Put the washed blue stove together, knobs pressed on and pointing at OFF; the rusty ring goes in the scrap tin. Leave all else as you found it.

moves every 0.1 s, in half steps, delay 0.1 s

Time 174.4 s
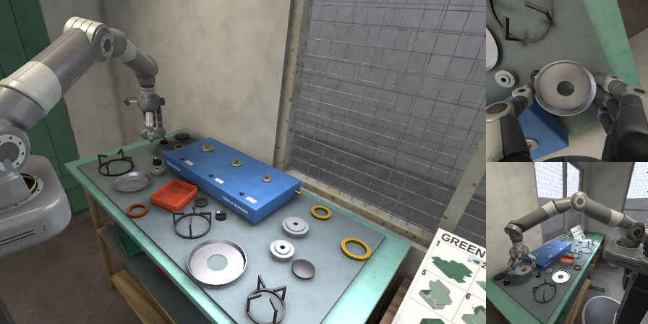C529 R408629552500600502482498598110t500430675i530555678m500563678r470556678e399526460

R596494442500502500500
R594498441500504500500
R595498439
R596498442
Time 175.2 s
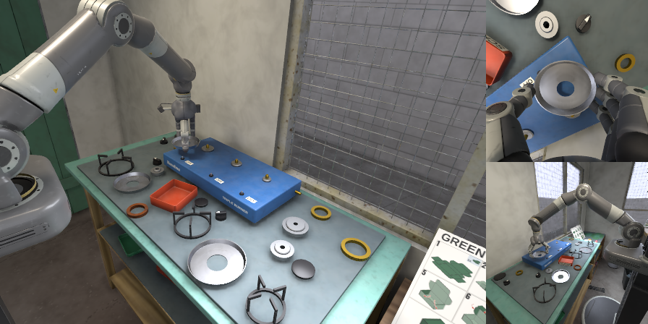C529 R450628526500600502485498599110t500430675i530555678m500563678r470556678e419512444

R594496441498504499500
R594496441
R594498441
R596498442500502500500
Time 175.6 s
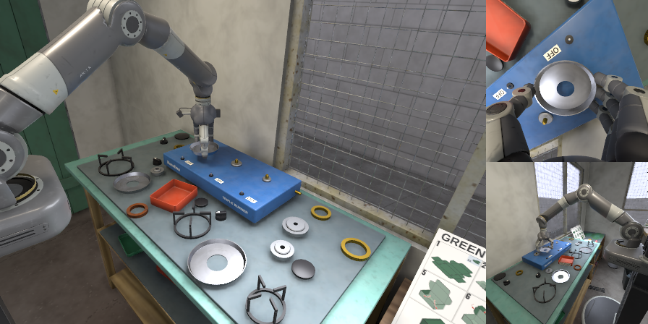C529 R471627513500600501487499599110t500430675i530555678m500563678r470556678e428511437

R596498442
R593498443500502500500
R594498441500504500500
R596496442
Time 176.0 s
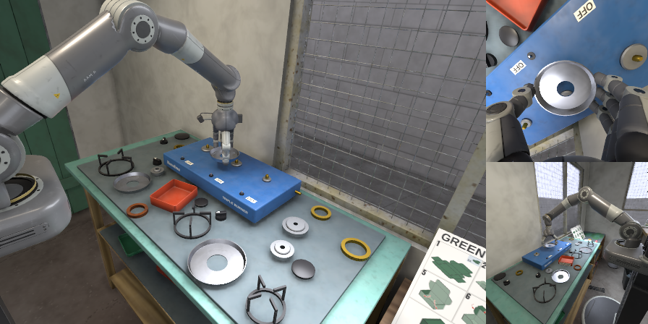C529 R492626500500600502489498599110t500430675i530555678m500563678r470556678e438512430

R596498442498502499500
R594498441498502499500
R594500441500502500500
R593502443
